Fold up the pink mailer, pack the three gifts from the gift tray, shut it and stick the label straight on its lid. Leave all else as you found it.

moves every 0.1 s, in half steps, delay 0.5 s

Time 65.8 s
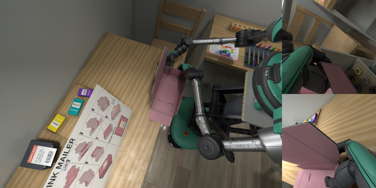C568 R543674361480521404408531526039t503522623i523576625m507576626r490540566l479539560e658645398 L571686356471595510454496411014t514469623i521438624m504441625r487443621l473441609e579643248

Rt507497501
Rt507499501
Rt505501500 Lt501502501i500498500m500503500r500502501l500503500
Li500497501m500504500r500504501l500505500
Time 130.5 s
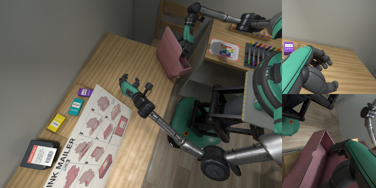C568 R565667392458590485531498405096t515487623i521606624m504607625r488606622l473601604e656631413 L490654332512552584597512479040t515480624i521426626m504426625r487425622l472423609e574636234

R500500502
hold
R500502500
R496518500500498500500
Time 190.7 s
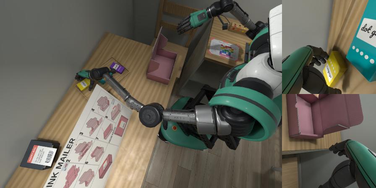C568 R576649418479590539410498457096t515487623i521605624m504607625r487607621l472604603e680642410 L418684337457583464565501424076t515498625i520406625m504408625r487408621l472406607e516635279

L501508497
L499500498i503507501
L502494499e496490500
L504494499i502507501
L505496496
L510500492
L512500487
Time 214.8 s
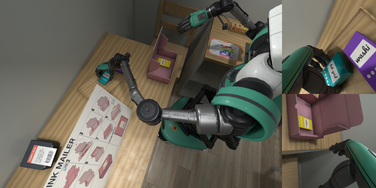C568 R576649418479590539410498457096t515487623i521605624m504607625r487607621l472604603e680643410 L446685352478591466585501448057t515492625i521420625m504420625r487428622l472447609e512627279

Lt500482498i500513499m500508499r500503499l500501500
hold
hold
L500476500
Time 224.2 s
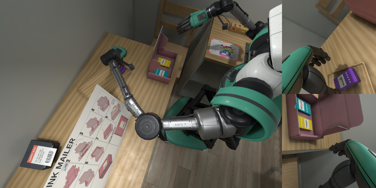C568 R576649418479590539410498457096t515487623i521605624m504607625r487607621l472604603e680642410 L471664366481597515461506408073t515498624i521409625m504409626r487409622l472407608e511625268

hold
hold
L496518501500498500500t500494500i500505500m500505500r500504500l500510502
L493538503
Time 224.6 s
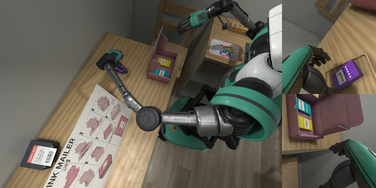C568 R576649418479590539410498457096t515487623i521605624m504607625r487607621l472604603e680642410 L466671369482597518458509410073t515498624i521409625m504409626r487409622l472407608e512628274

L495546504500498500500t500494500i500505500m500505500r500504500
L497544503t500495500i500505500m500505500r500505500l500504500
L498540501t500495500i500505500m500505500r500505500l500504500
L500534500t500495500i500505500m500505500r500505500
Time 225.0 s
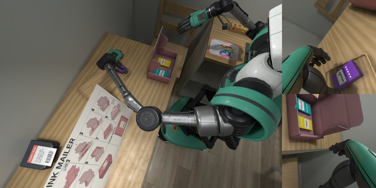C568 R576649418479590539410498457096t515487623i521605624m504607625r487607621l472604603e680642410 L466671369481597518458509410073t515498624i521409625m504409626r487409622l472408608e512628274

L501520497t500496500i500505500m500505500r500505500l500504500
Lt500496500i500505500m500505500r500505500
L500498500t500496500i500505500m500506500r500505500l500504500
Lt500496500i500505500m500506500r500505500l500504500
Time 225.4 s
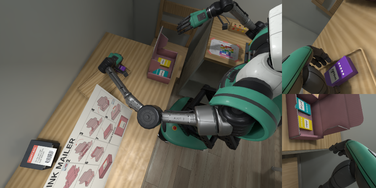C568 R576649418479590539410498457096t515487623i521605624m504607625r487607621l472604603e680642410 L464681369481597517459508409059t515490624i521416625m504416626r487415622l472418610e514631276

Lt500496500i500505500m500506500r500505500l500504500
Lt500501500i500505500m500501500r500506500l501504500
Lt500494499i500502499m500502499r500506500
Lt501486498i500504499m500503499r500502499
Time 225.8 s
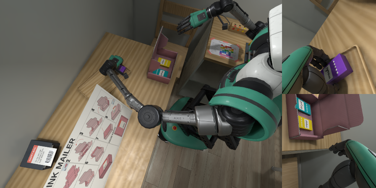C568 R576649418479590539410498457096t515487623i521605624m504607625r487607621l472604603e680642410 L465684369481597518459509409048t515485624i521423625m504422626r487421622l472423610e514633277

Lt501479497i500506499m500504499r500502499
Lt500481497i500507499
Li500510498m501506498l500502500
Lm501507498
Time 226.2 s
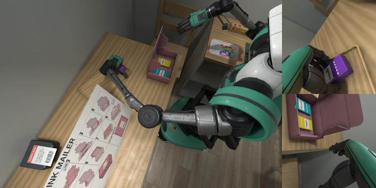C568 R576649418479590539410498457096t515487623i521605624m504607625r487607621l472604603e680642410 L465684369481597517459509409044t515486624i521427626m504426626r487427622l472428610e514633277

L500496500
L500476500
L501452497
L509434490502500499500e488474475
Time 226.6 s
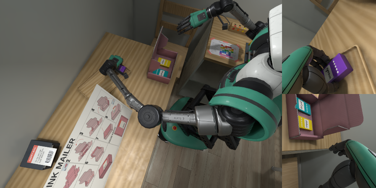C568 R576649418479590539410498457096t515487623i521605624m504607625r487607621l472604603e680642410 L465684369481597517459509409041t516482624i521426625m504426626r487426622l473429610e514633277

L521430481501500497500e488474457
L543432460500500496500e494480429
L563444440502502495500e502486405
L572444430502502495500
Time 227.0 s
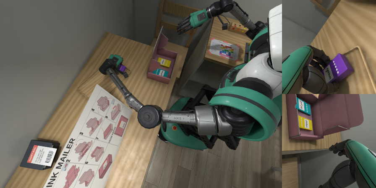C568 R576649418479590539410498457096t515487623i521605624m504607625r487607621l472604603e680642410 L465681369481597518459509409041t516482624i521427625m504427625r487426622l473430610e514632277

L575446427502504493500
L576446428502504493500
L574446431503502492500
L574446429503502492500t499482497i500509499r501502500
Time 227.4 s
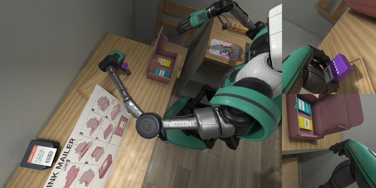C568 R576649418479590539410498457096t515487623i521605624m504607625r487607621l472604603e680643410 L471667363483597518460510409041t516482624i521427625m504427625r487426622l473430610e512628267

L575446428502504493500
L578446434498502494500
L584448445490500495500
L595452464475498497500
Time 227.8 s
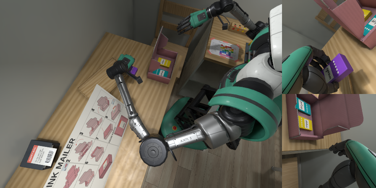C568 R576649418479590539410498457096t515487623i521605624m504607625r487607621l472604603e681642410 L487656348486597520458513410041t516482624i521427625m504427625r487426622l473430610e515623246

L605458484461494498500
L608464504447492501500e446530583
L610470518439488504500e425536635
L609476529440488506500e429522673
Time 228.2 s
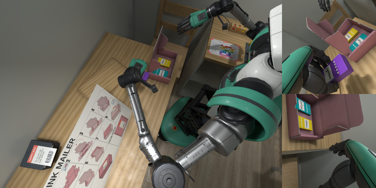C568 R576649418479590539410498457096t515487623i521605624m504607625r487607621l472604603e681642410 L503644334490597520458514410041t515483625i521427626m504427625r488426622l473430610e522612228

L605486539447488507500
L582510559474492510500
L554536576504498509500
L529554583527502509500
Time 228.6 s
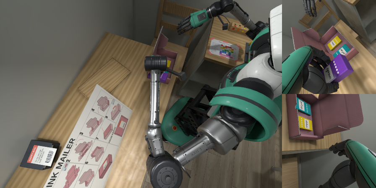C568 R576649418479590539410498457096t515487623i521605624m504607625r487607621l472604603e680642410 L525636330489599489462486409041t515483625i521427626m504427625r488426622l473431610e520611231

L513564585540504508500
L505566586545504506500
L503568587546504508500
L503566587544504509500
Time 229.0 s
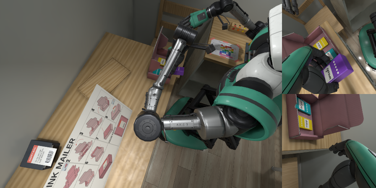C568 R576649418479590539410498457096t515487623i521605624m504607625r487607621l472604603e680642410 L544636339485591462470459414041t515482625i521427626m504427625r488426622l473431610e509614265

L503562580541504508500
L501552566536504505500
L501540547528504506500
L501522525517502504500
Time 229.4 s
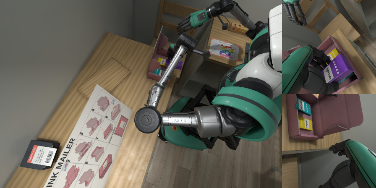C568 R576649418479590539410498457096t515487623i521605624m504607625r487607621l472604603e680642410 L547650357479597487470481406041t515482625i521427626m504427625r488426622l473431610e510622271

hold
hold
hold
L485516506500502496500
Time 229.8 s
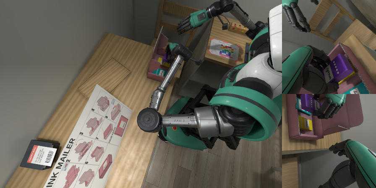C568 R576649418479590539410498457096t515487623i521605624m504607625r487607621l472604603e680642410 L548662374475596513468504405041t515482625i521427626m504427625r488426622l473431610e514632272

L475532512499502492500e499500492
L475544512
L482546509
L488544507499500498500
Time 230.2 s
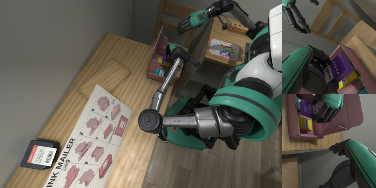C568 R576649418479590539410498457096t515487623i521605624m504607625r487607621l472604603e680642410 L548664376473595517468508406041t515482625i521427626m504427625r488426622l473431610e515634271

L491538505t500482496m500506499r500503499
L495528504
L497520503
L499510503
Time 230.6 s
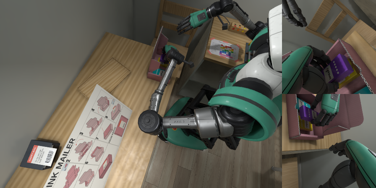C568 R576649418479590539410498457096t515487623i521605624m504607625r487607621l472604603e680643410 L544671378477596517467509406041t515482625i521427626m504427625r488426622l473431610e515635270

L500504500
hold
hold
L500500500t500486498i500507499m500504499r500502500
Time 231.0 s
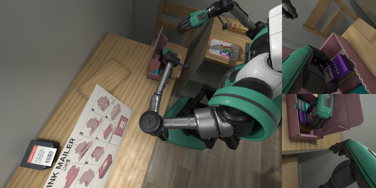C568 R576649418479590539410498457096t515487623i521605624m504607625r487607621l472604603e680643410 L542678379478596517468509406041t515482624i521427626m504427626r488426622l473431610e516638270

L500502500t500495500i500502500m500501500r500501500
Lt500501500i500499500m500499500r500499500l500499500
Lt500501500i500499500m500499500r500499500l500498500
Lt500501500i500498500m500498500r500498500l500497500
L502494499t500502500i500498500m500498500r500497500l500497500
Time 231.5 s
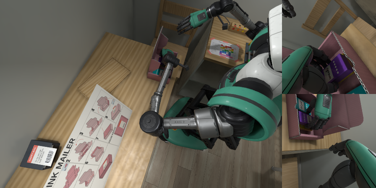C568 R576649418479590539410498457096t515487623i521605624m504607625r487607621l472604603e680643410 L542679380478596517468509406041t515482624i521427626m504427626r488426622l473431610e516638270

L504474494t500505500i500494500m500494500r500494500l500493500
L510448488t500510500i500489500m500489500r500489500l500483500
L524422478t500508500i500490500r500490500l500484499
L534404472501498502500m500494499
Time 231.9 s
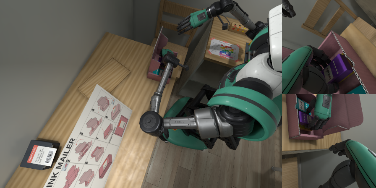C568 R576649418479590539410498457096t515487623i521605624m504607625r487607621l472604603e680643410 L542680380478596517468509406044t516484625i521425626m504425626r488425622l473430610e516638270

L534394472497494503500e483460517
L528386477496490506500e483452534
L523382481495488508500e484446547
L523380481495486508500
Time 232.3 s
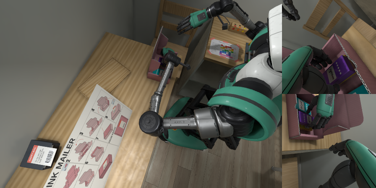C568 R576649418479590539410498457096t515487623i521605624m504607625r487607621l472604603e680643410 L543674378478596517468509406055t515489625i521419626m504419626r487419622l472420610e516637269

L521380481495486508500
L513382482494484507500
L481394488493476498500
L441414497494470489500
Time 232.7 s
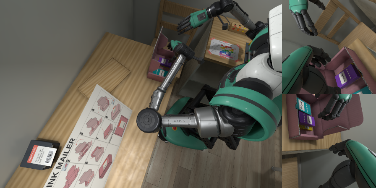C568 R576649418479590539410498457096t515487623i521605624m504607625r487607621l472604603e680642410 L549652373475596515471507405066t515494625i521413626m504413625r487412622l473414610e512629272

L404450507496466478500
L383480513498464471500
L373498516497464469500
L372502517498464471500e497502482
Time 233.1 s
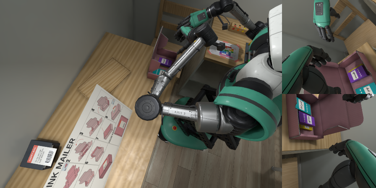C568 R576649418479590539410498457096t515487623i521605624m504607625r487607621l472604603e680643410 L553627369468594509481503402066t515494625i521413626m504413625r487412622l473414610e511616284

L373502516500464472500e498498490
L375506515500464472500e499498498
L382526517502464476500
L395552516502464482500
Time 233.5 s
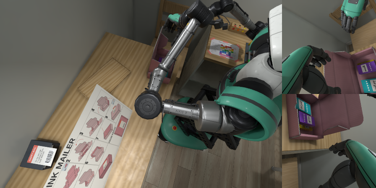C568 R576649418479590539410498457096t515487623i521605624m504607625r487607621l472604603e680643410 L536615369481598499505500400066t515494625i521413626m504413625r487412622l473414610e510611283

L420582515503468492500
L444602515504472500500
L456614514504474505500
L461616515505474507500
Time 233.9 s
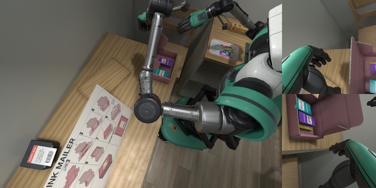C568 R576649418479590539410498457096t515487623i521605624m504607625r487607621l472604603e680643410 L510616373504600495530494405066t515494625i521413626m504413625r487412622l473414610e509612281

L463616514505476507500e510542488
L464614514507476506500e511538494
L465614515506476504500e513538499
L469610514504478505500
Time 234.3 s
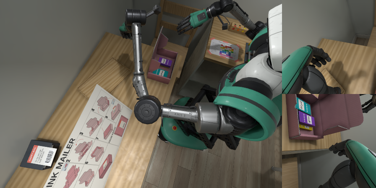C568 R576649418479590539410498457096t515487623i521605624m504607625r487607621l472604603e680643411 L492632376514599499551492415066t515494625i521413626m504413625r487412622l473414610e510618280

L473590513504482505500
L480566510504486505500
L491534505501492504500
L498512501
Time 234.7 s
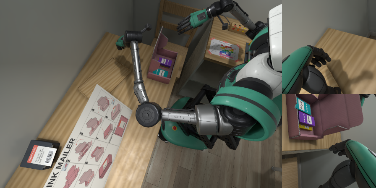C568 R576649418479590539410498457096t515487623i521605624m504607625r487607621l472604603e680642410 L483656379510599504567496425066t515494625i521413626m504413625r487412622l473414610e512627278

hold
hold
hold
hold
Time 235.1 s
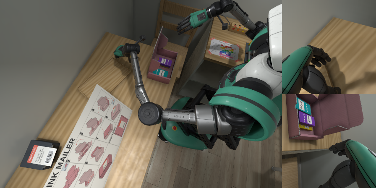C568 R576649418479590539410498457096t515487623i521605624m504607625r487607621l472604603e680643410 L477675382507599508576500435066t515494625i521413626m504413625r487412622l473414610e515634280

L503498501
hold
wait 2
Li499499500m500501500
Lt499504500i498494500m500511498r500507499
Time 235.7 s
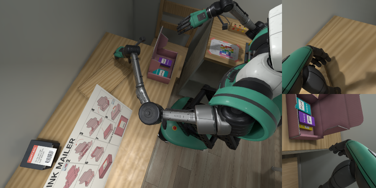C568 R576649418479590539410498457096t515487623i521605624m504607625r487607621l472604603e680643410 L477677382506599508577501436066t515494625i521413626m504413625r487412622l473414610e515634280

Lt499510500i496488500m501534480r501528490l501516501
Lt500515499i495485498m501540462r502545466l505541487
Lt500514498i496488497m502529458r502538450l506548462
Li498493498m501511473l504528451
Lm501503489l501507466
Lm500501494l499497487
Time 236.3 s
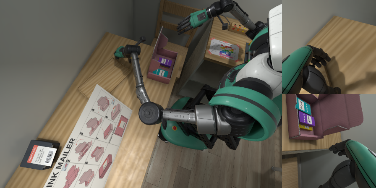C568 R576649418479590539410498457096t515487623i521605624m504607625r487607621l472604603e680643410 L477677382506599508577501436067t515496625i520409626m504420624r488417621l473414610e515634280

Lm500500495r500500498l500499496
L499510498r500500498l500499497
L497530499r500500498
L497544499r500500498
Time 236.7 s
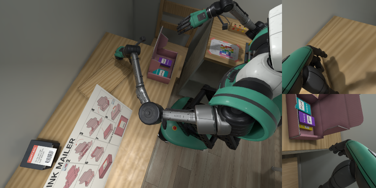C568 R576649418479590539410498457096t515487623i521605624m504607625r487607621l472604603e680643410 L477677382506599508577501436071t515512623i516394623m506456580r490460572l479463568e515634280

L497548499501498497500
L497536499r500499499
L499518498500500500500
hold
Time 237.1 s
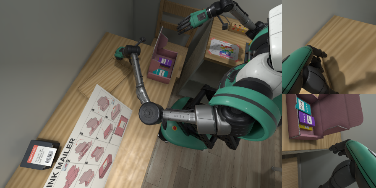C568 R576649418479590539410498457096t515487623i521605624m504607625r487607621l472604603e680643410 L477678382506599508577501436072t515512623i516394624m506457574r490461568l478461560e515634280

L500498500
hold
L497498497
L492500490
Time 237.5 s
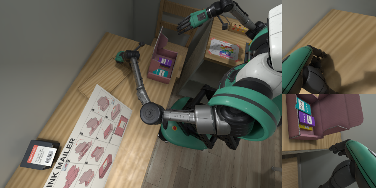C568 R576649418479590539410498457096t515487623i521605624m504607625r487607621l472604603e680643410 L476687382507599508578500437072t515512623i516394624m506457574r490460567l478461560e517638280

L489502487
L488502485
L487502483498500501500
L484504480495500504500
L480504476492500507500
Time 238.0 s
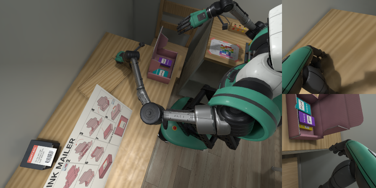C568 R576649418479590539410498457096t515487623i521605624m504607625r487607621l472604603e680643410 L476687382507599508577500436072t515512623i516394624m506457574r490460567l478461560e517638280

L474502471488500509500
L471502468487500511500t498499500i499501500
L468502467487498511500t498498500
L468502465487498511500
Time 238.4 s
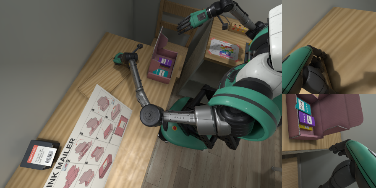C568 R576649418479590539410498457096t515487623i521605624m504607625r487607621l472604603e680643410 L474687379507599508577500436072t515513623i516394624m506457574r490460567l478461560e517638278

L465502464487498511500t497498500
L462502463486496509500
L459504464486494509500
L456504468487492511500t498498500
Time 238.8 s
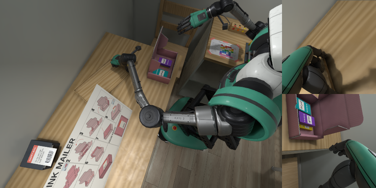C568 R576649418479590539410498457096t515487623i521605624m504607625r487607621l472604603e680643410 L468688373500600501577500437073t517513623i516394624m506457574r490460567l478461560e516636277

L456502468487492511500
L465502475488494509500t499497501
L482502486t499496501
Lt500496501
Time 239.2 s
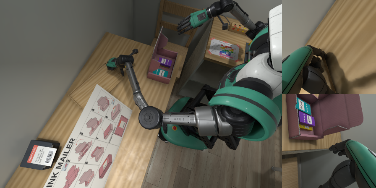C568 R576649418479590539410498457096t515487623i521605624m504607625r487607621l472604603e680643410 L461688365493599491579500438071t515512622i515394624m506457574r490460567l478461560e515635275

hold
Li499502500
hold
Li500503501
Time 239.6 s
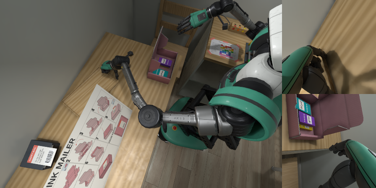C568 R576649418479590539410498457096t515487623i521605624m504607625r487607621l472604603e680643410 L452688359487597481582500442071t514511622i515394624m506457574r490460567l478461560e515634277

Lt501498500i501504501
Li501505501
Li500506501
L501504502i500506502
Li500506502
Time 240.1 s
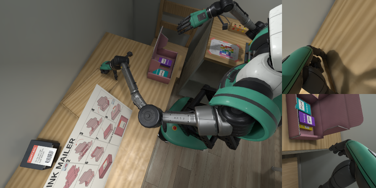C568 R576649418479590539410498457096t515487623i521605624m504607625r487607621l472604603e680643410 L452688358487597480582500443068t514510623i514396623m506457574r490460567l478461560e515634277

Li501507502
Lt501499501
Lt502499501i502507502
hold
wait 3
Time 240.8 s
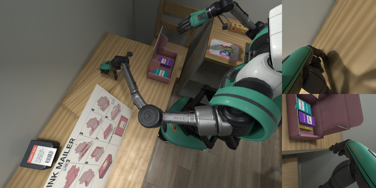C568 R576649418479590539410498457096t515487623i521605624m504607625r487607621l472604603e680643410 L451687358486597481582500442065t515509623i515401625m506457574r490460567l478461560e515634277

Li501505501
Li501504501
Lt502500500
hold
Li501503501
Li501503500
Li501502500
Li501501500
hold
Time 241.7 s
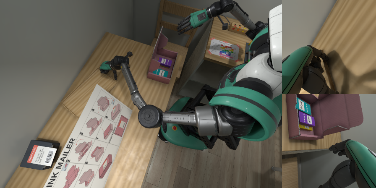C568 R576649418479590539410498457096t515487623i521605624m504607625r487607621l472604603e680643410 L451687358486597481582501442064t515508623i515403626m506457574r490460567l478461560e514634276

hold
L500506500498498501500i501502501
L490506495494494502500
L478504487491492505500
L468504478488490507500
L462504474488488507500t499502500i499501500
L461504470487486505500t499502499i499500499
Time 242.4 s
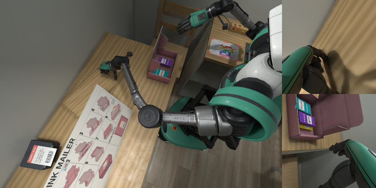C568 R576649418479590539410498457096t515487623i521605624m504607625r487607621l472604603e680643410 L451687358486597481582501442064t516508623i515402626m506457574r490460567l478461560e514634276

L459504466487486505500t499502499i499499499
L457504465488486507500t499501500i499499499
L456504463489488506500
L458502463489488504500i499501500
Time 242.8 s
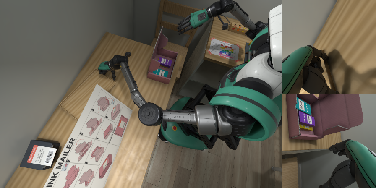C568 R576649418479590539410498457096t515487623i521605624m504607625r487607621l472604603e680643410 L447687356483595475585501447064t517509623i517403626m506457574r490460567l478461560e515633279

L460502464489488504500i499502501
L463502465491488504500i500503501
L466502468493490503500i500504501
L472502470494492502500
